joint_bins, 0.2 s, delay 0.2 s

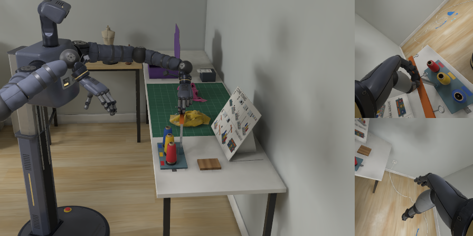R joints 88 78 -55 127 -98 91 -134, 440 -321 1248, 0 0 -100, 100 0 0, 96, tips 15 -12 123, 21 106 124, 4 106 125, -13 107 122, -28 104 102. L joints 81 39 -82 64 113 -67 -57, 638 199 1049, 0 0 -100, -25 97 0, 19, tips 14 -29 124, 24 -61 125, 5 -64 125, -10 -43 56, -22 -42 51. Torso joints 793. Base. Camera 1103 -1666 1903, -23 88 -42, 96 26 2

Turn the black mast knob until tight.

128 128 128 128 128 128 128 255 128 128 128 128 128 128 128 128 128 128 128 128 128 128 128 132 139 122 152 109 151 180 70 128 130 128 128 125 128 128 126 128 128 128 128 128 128 128 128 128 128 128
